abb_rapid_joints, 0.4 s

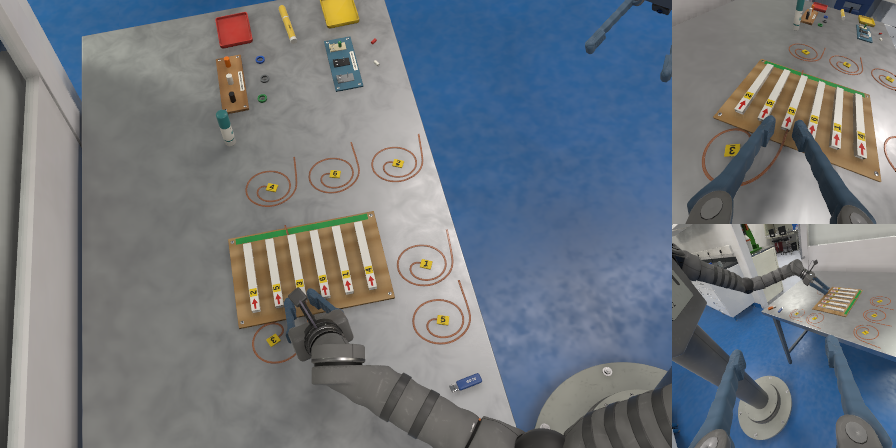R joints -6 49 35 122 -97 116 -82, 349 -306 286, 17 89 -43, 98 -21 -6, 124. L joints 39 26 -21 65 -129 65 -63, 753 244 41, 59 -54 -60, -67 -74 0, 28. Camera 339 752 1326, 28 -45 -85, -91 -42 -8
T_ROB_R: MoveAbsJ [-5.6,49.1,35.1,122.3,-96.6,115.7,-81.6], vmax, fine, tool0;
T_ROB_R: g_MoveTo 124.0;
T_ROB_L: MoveAbsJ [39.1,26.3,-20.9,64.7,-129.4,65.4,-63.2], vmax, fine, tool0;
T_ROB_L: g_MoveTo 28.0;

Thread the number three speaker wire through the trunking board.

T_ROB_L: MoveAbsJ [43.3,35.1,-22.1,66.9,-118.0,80.9,-79.0], vmax, fine, tool0;
